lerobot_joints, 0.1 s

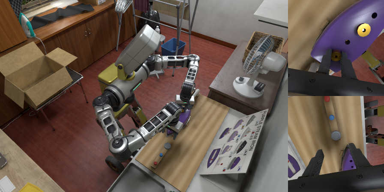R joints 99 34 -83 107 -79 99 -15, 402 -105 170, 0 0 -100, -100 2 0, 60. L joints 87 44 -83 120 91 -96 -165, 368 140 95, 0 0 -100, -88 -48 0, 21. Torso joints 330. Base. Camera 602 -630 1065, -39 56 -74, 82 57 0
{"right_j1.pos": 99.3, "right_j2.pos": 34.0, "right_j3.pos": -82.9, "right_j4.pos": 106.5, "right_j5.pos": -79.0, "right_j6.pos": 99.4, "right_j7.pos": -14.8, "right_grip.pos": 54, "left_j1.pos": 87.1, "left_j2.pos": 43.6, "left_j3.pos": -82.6, "left_j4.pos": 119.6, "left_j5.pos": 90.9, "left_j6.pos": -95.6, "left_j7.pos": -165.3, "left_grip.pos": 20, "t1.pos": 330.1, "forward.pos": 0.0, "left.pos": 0.0, "turn_left.pos": 0.0}

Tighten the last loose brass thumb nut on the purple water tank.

{"right_j1.pos": 99.3, "right_j2.pos": 34.0, "right_j3.pos": -82.9, "right_j4.pos": 106.5, "right_j5.pos": -79.0, "right_j6.pos": 99.4, "right_j7.pos": -14.8, "right_grip.pos": 54, "left_j1.pos": 87.0, "left_j2.pos": 43.6, "left_j3.pos": -82.6, "left_j4.pos": 119.5, "left_j5.pos": 90.9, "left_j6.pos": -95.7, "left_j7.pos": -166.3, "left_grip.pos": 13, "t1.pos": 330.1, "forward.pos": 0.1, "left.pos": 0.0, "turn_left.pos": 0.0}
